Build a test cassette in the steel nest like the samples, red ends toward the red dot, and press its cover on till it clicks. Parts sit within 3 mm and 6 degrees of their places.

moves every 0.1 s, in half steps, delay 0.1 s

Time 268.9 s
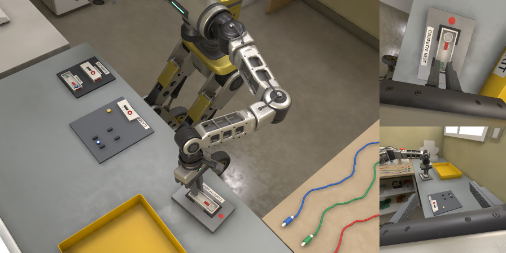C552 R441700533529519406410472466110e425753619 L527769401520596482434500425013e579717445

L414470547498508496500e440498482
L407480552495510494500e426496481
L407486554495510494500
L405492554496510496500
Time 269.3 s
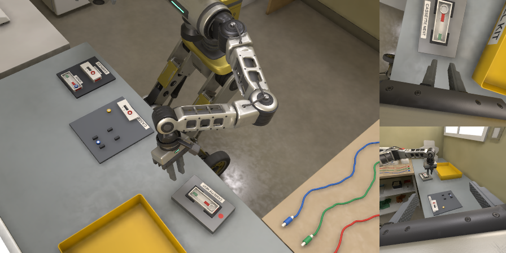C552 R441700533529519406410472466110e425753619 L510762411522595479430500429024e567717442

L405494554496512496500e415496495
L405498554495512494500e411478499
Re498500500 L405500554493512495500e408462505
L405504554494510497500e405460514
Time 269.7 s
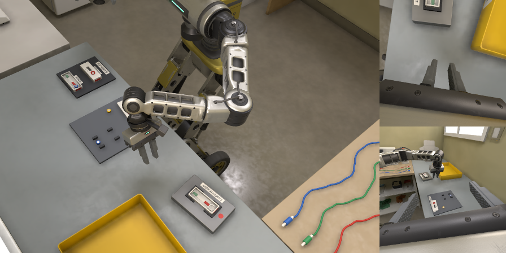C552 R441700533529519406410472466110e426753619 L489760423523594473424500435024e548715440

L407504554496510496500e406470522
L407510552496510496500e403482530
L405516552494510497500e401498538
L407520554496510496500
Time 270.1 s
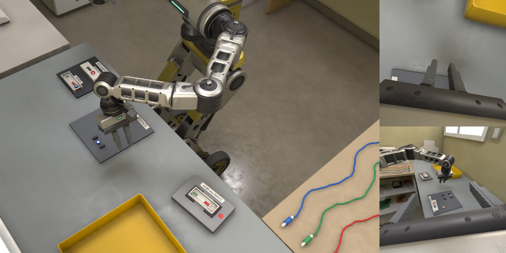C552 R441700533529519406410472466110e425753619 L468762434524591467419500441024e527709445

L413530551496510498500
L432538539496508498500
L454544527
L477538512
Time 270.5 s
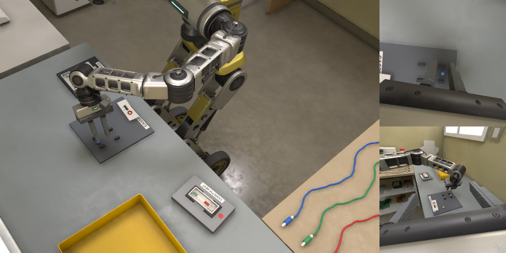C552 R440700533529519406410472466110e425753619 L450768445524589462416500446024e508712455

L492528503
hold
hold
L502500500
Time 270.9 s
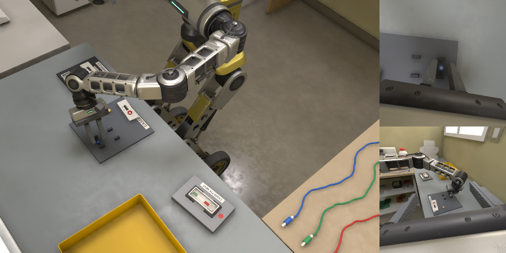C552 R441700533529519406410472466110e425753619 L447774447524589462415500447024e504715458

hold
hold
hold
L498504500
L498510498
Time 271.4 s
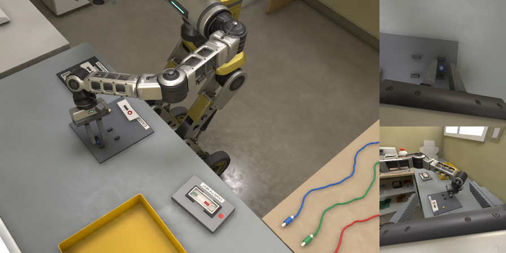C552 R441700533529519406410472466110e425753619 L447774446524589462415500447024e505715457

L500518498
L500522500
hold
L500506500
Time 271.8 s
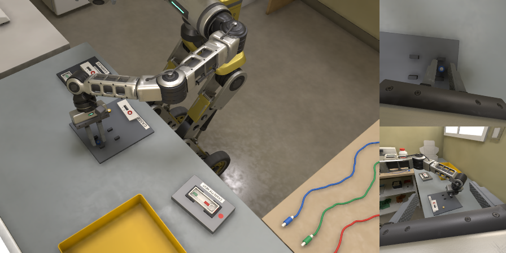C552 R441700533529519406410472466110e425753619 L447777446524589462415500447024e504717458

hold
L500500500500500500486
hold
hold
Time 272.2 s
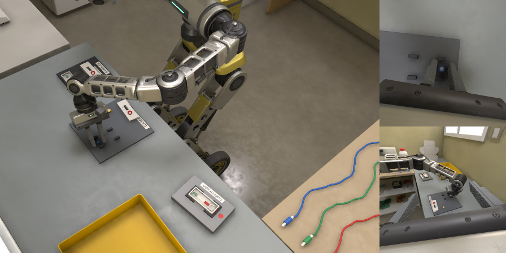C552 R441700533529519406410472466110e425753619 L447778446524589462415500447017e504717458

hold
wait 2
L500486500
L504472498
L515458490
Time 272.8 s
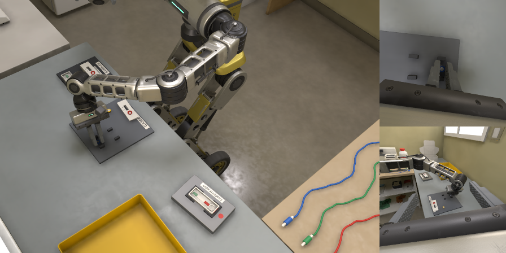C552 R441700533529519406410472466110e425753619 L447777446524589462415500447013e504716458

L530450481
L555450466
L574458454
L583470449
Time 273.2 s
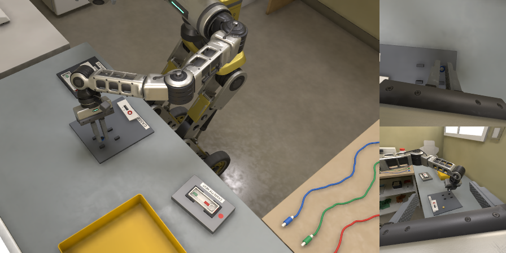C552 R440700533529519406410472466110e425753619 L454767442524589462415500447013e512711452

L585478447
L587482447
L589486447
L589490445
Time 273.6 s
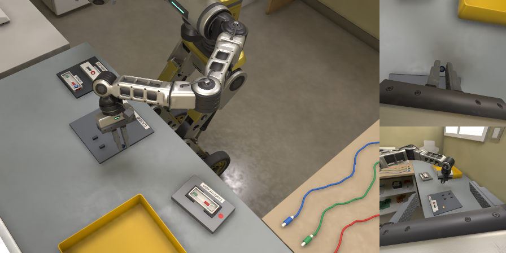C552 R441700533529519406410472466110e425753619 L472761431523590462415500447013e531708444

L587492445
L587494447
L589496447
L589500445e583500504
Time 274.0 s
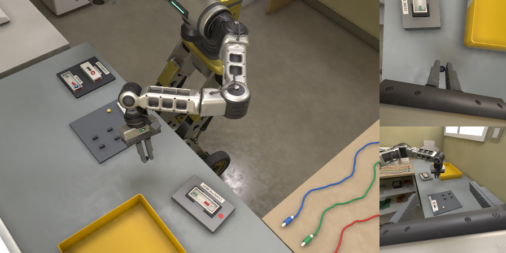C552 R441700533529519406410472466110e425753619 L492759419524590462415500447013e551709440

L587502445e579502508
L587502447e576506512
L589506447
L589508445
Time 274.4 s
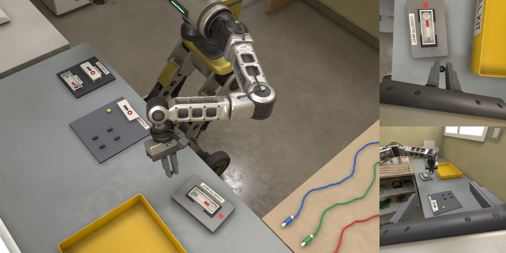C552 R441700533529519406410472466110e425753619 L511760407524590463415500447013e568709442

L587512445
L585518447
L581524449
L566532459
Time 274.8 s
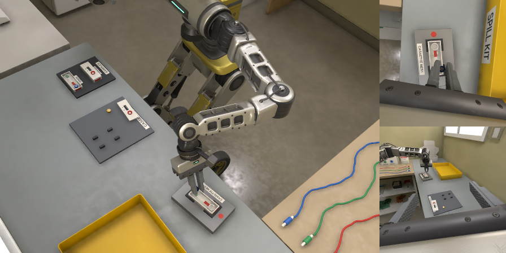C552 R441700533529519406410472466110e425753619 L530762395524590463415500447013e582712446

L546538473
L523534488
L506524495
L498512500
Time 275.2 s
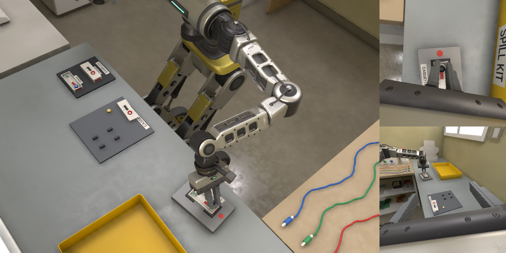C552 R441700533529519406410472466110e425753619 L541770389524590463415500447013e588714449

hold
hold
L500500500
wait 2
L500508500
L500514500
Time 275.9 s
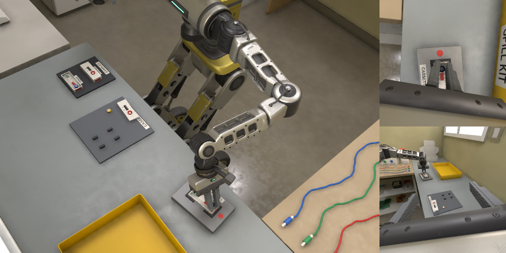C552 R441700533529519406410472466110e425753619 L541771389524590462415500447013e587714449

L500510500
hold
hold
L500500500500500500506
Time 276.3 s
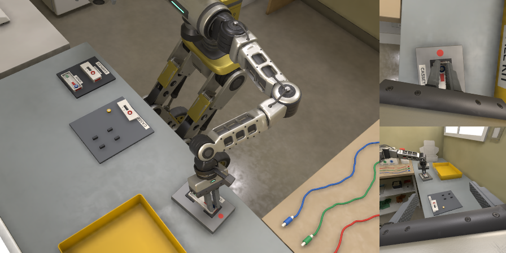C552 R441700533529519406410472466110e425753619 L541773389524590462415500447013e587714449

hold
hold
hold
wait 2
L500488500
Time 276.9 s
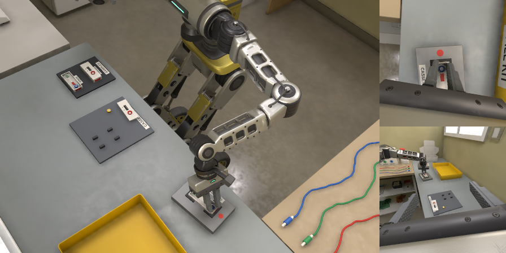C552 R441700533529519406410472466110e425753619 L541773389524590462415500447019e587714449

L498476504
L484464520
L468458539500500500531
L450464561
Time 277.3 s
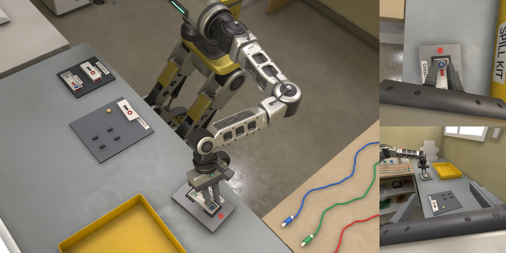C552 R441700533529519406410472466110e425753619 L538767392524590462415500447023e587714449

L440472579
L434482585502500502500
L434486585e462488486
L435492587e452484483
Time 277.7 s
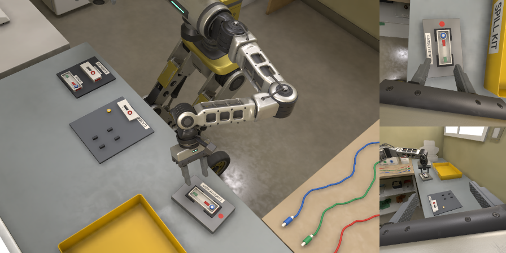C552 R441700533529519406410472466110e425753619 L525762409523590463415499447050e584713447

L433494587502498502500
L433496587504498502500
L433496587
L433500587
